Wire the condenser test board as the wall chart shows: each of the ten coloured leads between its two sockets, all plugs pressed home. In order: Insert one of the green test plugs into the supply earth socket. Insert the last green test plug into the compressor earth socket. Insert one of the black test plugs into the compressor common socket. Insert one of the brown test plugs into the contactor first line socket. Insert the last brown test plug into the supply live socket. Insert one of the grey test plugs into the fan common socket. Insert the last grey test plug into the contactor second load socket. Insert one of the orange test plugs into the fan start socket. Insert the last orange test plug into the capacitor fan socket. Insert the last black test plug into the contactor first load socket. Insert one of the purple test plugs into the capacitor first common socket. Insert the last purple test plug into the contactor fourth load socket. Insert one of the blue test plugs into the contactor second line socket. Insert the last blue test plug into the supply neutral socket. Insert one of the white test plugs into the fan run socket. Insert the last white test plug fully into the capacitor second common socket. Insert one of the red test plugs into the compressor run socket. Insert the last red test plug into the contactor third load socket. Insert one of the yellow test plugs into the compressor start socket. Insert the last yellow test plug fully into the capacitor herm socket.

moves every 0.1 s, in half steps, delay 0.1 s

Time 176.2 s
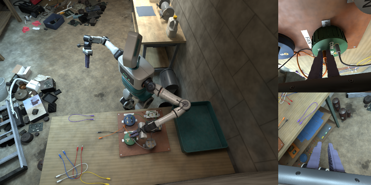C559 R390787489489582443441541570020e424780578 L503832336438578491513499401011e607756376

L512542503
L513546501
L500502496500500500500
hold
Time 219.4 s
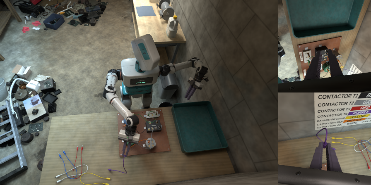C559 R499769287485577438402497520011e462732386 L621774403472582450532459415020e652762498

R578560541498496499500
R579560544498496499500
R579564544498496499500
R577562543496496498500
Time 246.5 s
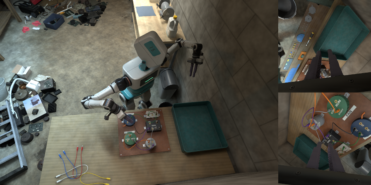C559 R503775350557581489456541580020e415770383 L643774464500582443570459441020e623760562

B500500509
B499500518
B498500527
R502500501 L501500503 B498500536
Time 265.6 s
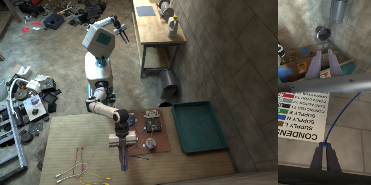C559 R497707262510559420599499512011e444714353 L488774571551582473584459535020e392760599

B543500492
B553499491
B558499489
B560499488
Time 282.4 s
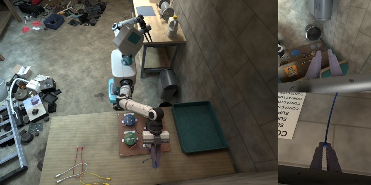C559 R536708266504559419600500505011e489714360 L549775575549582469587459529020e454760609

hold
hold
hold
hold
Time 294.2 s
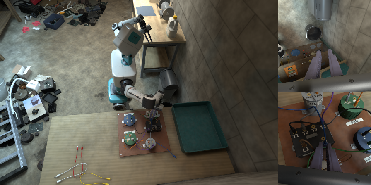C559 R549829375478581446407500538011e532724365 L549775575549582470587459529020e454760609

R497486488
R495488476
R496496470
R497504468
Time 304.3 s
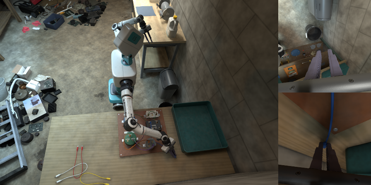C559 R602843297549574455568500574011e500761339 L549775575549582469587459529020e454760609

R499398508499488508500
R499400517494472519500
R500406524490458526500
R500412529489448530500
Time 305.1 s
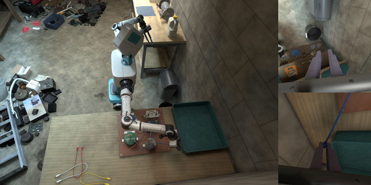C559 R601805306546583470518524595011e496754339 L549775575549582469587459529020e454760609

R510448557484438521500e540548498
R511462564480438520500e554566502
R513472569479438517500e567574508
R515482570479438517500e568566515
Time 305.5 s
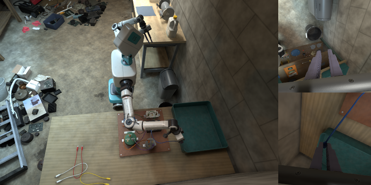C559 R603792319544587480469536588011e504763339 L549775575549582470587459529020e454760609

R516488573477438516500
R517488575476438515500
R518490574475438513500
R518490574473436512500
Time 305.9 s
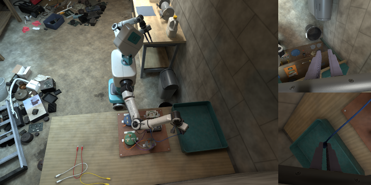C559 R607788337542590486425542550011e521774344 L549775575549582470587459529020e454760609

R518490574473436512500e535496515
R518490572472438514500e531482514 Le498500499
R517492571470440513500e533480515
R516490573468440512500e533478515
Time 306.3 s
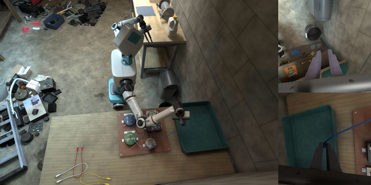C559 R610786353539591486408540499011e529772348 L549775575549582470587459529020e454760609

R517490571468440512500e532474516
R515490570468442512500e533472519 Le498498499
R515492570467444514500e534464522 Le498500499
R517492571465446515500e534460526
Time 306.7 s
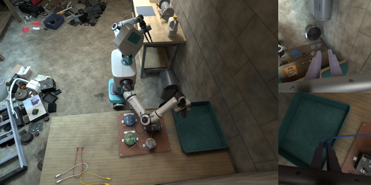C559 R614784369538590480417524450011e536765352 L549775575549582470587459529020e454760609

R516490566467452514500e533460528
R511492558475464513500e531464529
R507496538483476508500e518472519
R503498517e504486506
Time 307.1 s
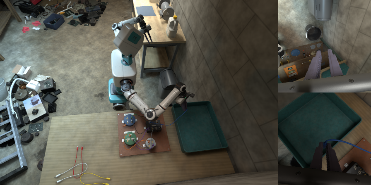C559 R617782382537589472435503424011e542758357 L549775575549582470587459529020e454760609

hold
hold
hold
hold
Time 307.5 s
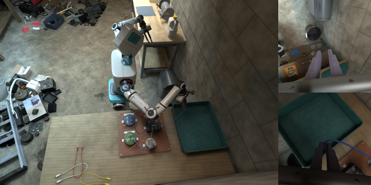C559 R617782384537588472439500421011e543757358 L549775575549582469587459529020e454760609

hold
B497500502
B486500508
B470500517
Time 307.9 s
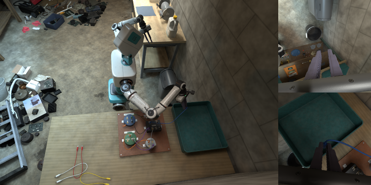C559 R616783385537589472439500421011e541757358 L546775575549582470587460530020e451760609

B456499525
R495494502 B449499529
B449499529
B456499526
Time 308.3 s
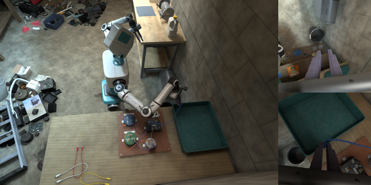C559 R602782394540588475446500416011e530757362 L516775578551582474583459537020e419760603

B469499519
R503502499 B485499509
R505504498499500502500 B496500496
B496500480
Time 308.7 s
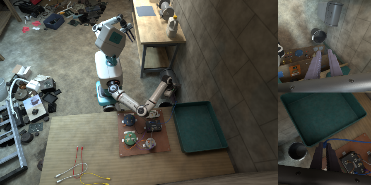C559 R595782396540588476449500414011e525757362 L504775577552582476582459539020e405760600

B490500464
R493498497 L497498497 B484501451
R494498495 B480501441
B478501435
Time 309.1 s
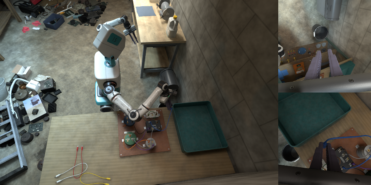C559 R577782374536588470437500422011e502757349 L513775566548582468587459527020e419760602

B478501434
B479501437
B482501445
B486501457
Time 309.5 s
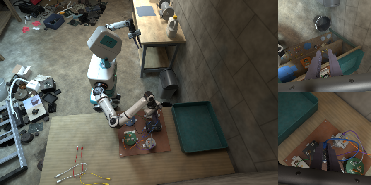C559 R547782347530588464423500436011e469757338 L521775548541582460591459510020e437760602

B491501472
R504500502 B496500488
R505500504 L501500503
hold
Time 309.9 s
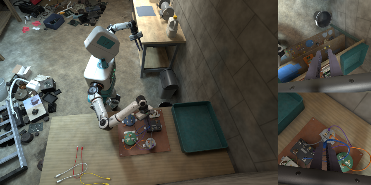C559 R539782342528588463420500440011e460757336 L523775543539582458591459505020e441760602

R500500500
hold
hold
hold
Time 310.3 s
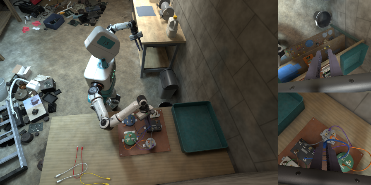C559 R539782342528588463420500440011e461757336 L523775544539582458591459505020e441760602

hold
hold
R507504523498506499500e512488508
R516512549496512498500e527474519
R524518570492520499500e545460536
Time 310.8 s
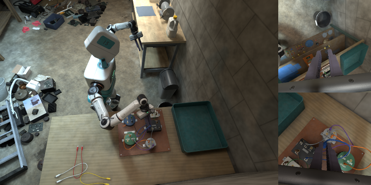C559 R540783347527588460417500444011e463754338 L523775544539582458591459505020e441760602

R529522583492526499500e559454550
R529524587490528498500e565448564
R527526587491530496500e565448575
R527526587491530496500e564452588
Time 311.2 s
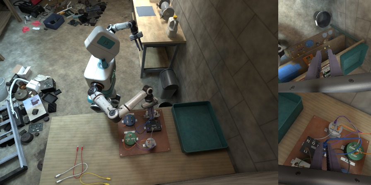C559 R547789366518584448407497463011e478743353 L523775544539582458591459505020e441760602

R529528587493528497500e563456600
R528532585493528497500e558462611
R526538579491528496500e553476618
R522556564491528496500e549506605
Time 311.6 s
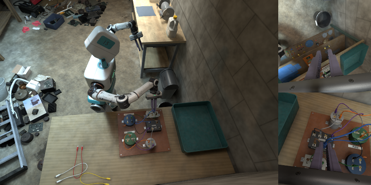C559 R552795382508580440401497483011e488736371 L523775544539582458591459505020e441760602

R516576547491528496500
R509590524491528496500
R505594509490526498500
R501590503495518498500
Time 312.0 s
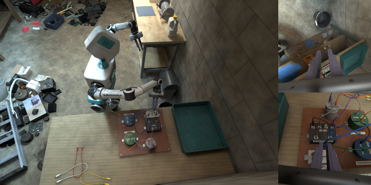C559 R555812391495575434400499506011e498743391 L523775544539582458591459505020e441760602

R499582502496510498500
R500566500
R500550500
R502534501501500498500
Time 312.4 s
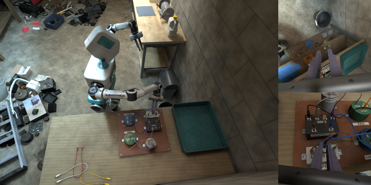C559 R555829391490573432401500514011e502756396 L523775544539582458591459505020e441760602

R502522501
hold
hold
R500500500
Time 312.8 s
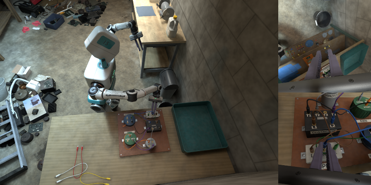C559 R555833391491573432401500514011e503759397 L523775544539582458591459505020e441760602

hold
hold
hold
hold
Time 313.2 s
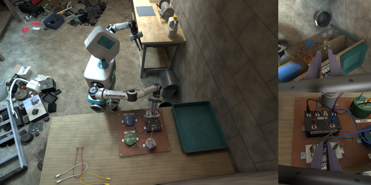C559 R555833391491573432401500514011e503759397 L523775544539582458591459505020e441760602

R501504503
R501508507502500501500
R500512504
R499510502
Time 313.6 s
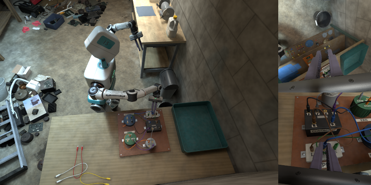C559 R555834392491574433401500514011e503760397 L523775544539582458591459505020e441760602

R500510500
R500512500
R500512500
R500512500
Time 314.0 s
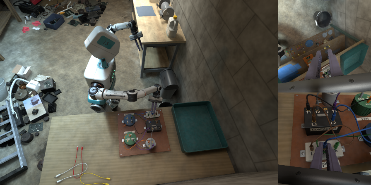C559 R555836392491573433401500514011e503761398 L523775544539582458591459505020e441760602

R499514502
R501518503
R501518503
R501520503
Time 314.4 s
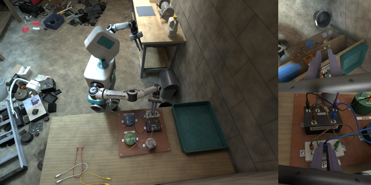C559 R555838392490573432401500514011e503762398 L523775544539582458591459505020e441760602

R500522504
R500526504
R500530504
R501532507
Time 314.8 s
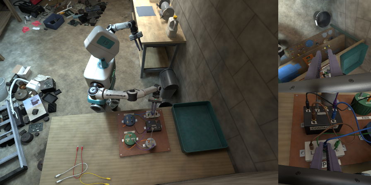C559 R555839392491572431401501514011e503763400 L523775544539582458591459505020e441760602

R501532507506498501500
R500536509
R500540509
R503504499502500501500
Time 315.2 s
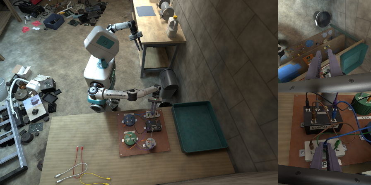C559 R555839392491571430401501514011e504765401 L522775544539582458591459505020e441760602

R503504499502500501500
hold
hold
R504504500
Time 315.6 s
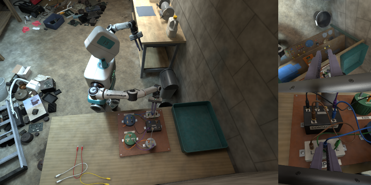C559 R555839392490571430401501514011e504764401 L523775544539582458591459505020e441760602

hold
R500502500500500500500
hold
hold
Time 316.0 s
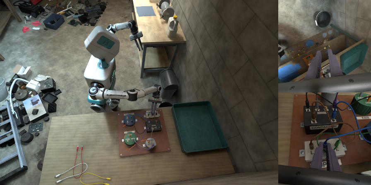C559 R555839392490571430401500514011e504764401 L523775544539582458591459505020e441760602

hold
R500500500
hold
hold
hold
R500500500500500500510
R500500500500500500509
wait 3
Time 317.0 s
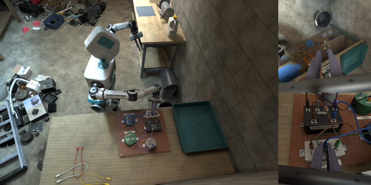C559 R555839392490571430401501514020e504764400 L523775544539582458591459505020e441760602

hold
hold
R502490510
R507474527
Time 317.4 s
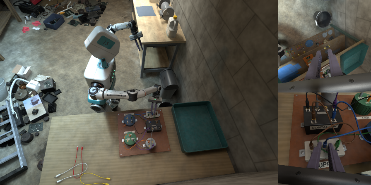C559 R555839392490571430401500514020e504764400 L523775544539582458591459505020e441760602

R510456546
R509442559
R506432564
R505428563
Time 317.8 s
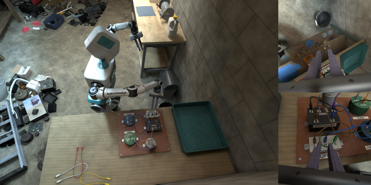C559 R557826405490571430401500514020e503760411 L523775544539582458591459505020e441760602

R491426549
R472422529
R449430512
R427450507500500500500e480416452
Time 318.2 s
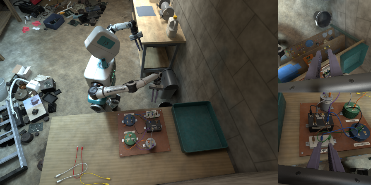C559 R553811413491571430401501514020e502753414 L523775544539582458591459505020e441760602

R411470502e471408461
R404484499e467416470
R411496498e472440474
R426500498
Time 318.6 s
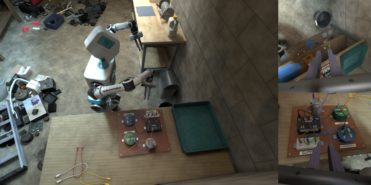C559 R534805413492571430401502513020e496734405 L523775544539582458591459505020e441760602

R452502499
R481502498
hold
hold
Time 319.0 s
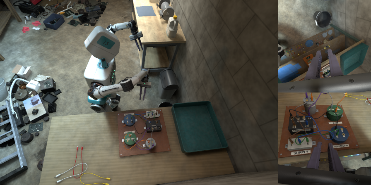C559 R526805413491571430401501514020e494729402 L523775544539582458591459505020e441760602

hold
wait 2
R500502500
hold
hold
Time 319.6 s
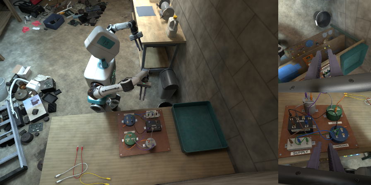C559 R526805413490571430401501514020e494729402 L523775544539582458591459505020e441760602

hold
B500500496
B500500485
B500500471
R499500497 L502500496 B500500457
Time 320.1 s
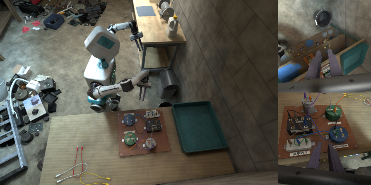C559 R525805411489571430401501516020e492729400 L524775542538582457591459503020e444760602

B500500446
B500500437
R498500499 B500500432
L501500498 B500500430
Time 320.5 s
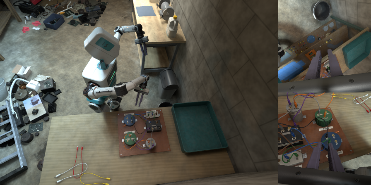C559 R512805392476571434406501534020e476729387 L537775521529582451590459486020e472760594

B500500430
R500500500 B500500433
B500500440
L499500502 B500500450
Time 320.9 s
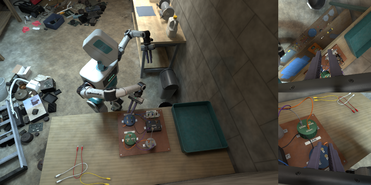C559 R496805377464571439414501551020e463729379 L545775498519582446586459469020e493760584

B500500462
B500500476
R502500501 L501500503 B500500490
R504500502 L500500504
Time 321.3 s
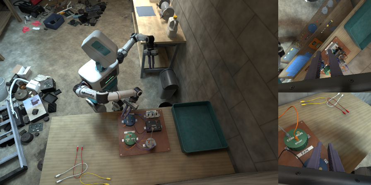C559 R485805368457571444421501561020e452729374 L548775483513582444582459459020e506760574

hold
hold
hold
R480504482497508492506
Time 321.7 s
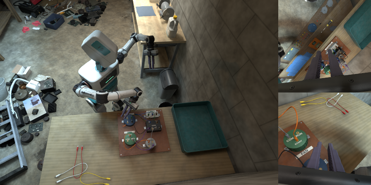C559 R485805368457571444421501562020e452729375 L548775483513582444582459459020e506760574

R458506462493520482500
R441510445490532469500
R430516436488542462500
R425518432487550461500
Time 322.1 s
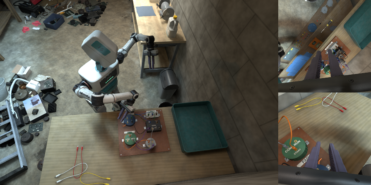C559 R475807359460575447436518574026e438725363 L548775483513582444582459459020e506760574

R425518432484552462500e413484450
R425518432481552463500e412490456
R425518433482554466500e406516445
R425518432482556468500e401540438
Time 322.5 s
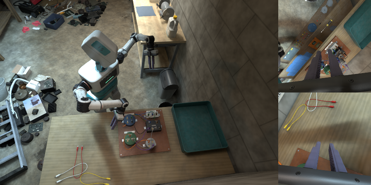C559 R458812343463580453478541588026e417724351 L548775483513582444582459459020e506760575

R424520429479556469500e399548446
R424518431478558471500e400554455
R425518432477558472500e403550468
R425518432476558474500e409556477
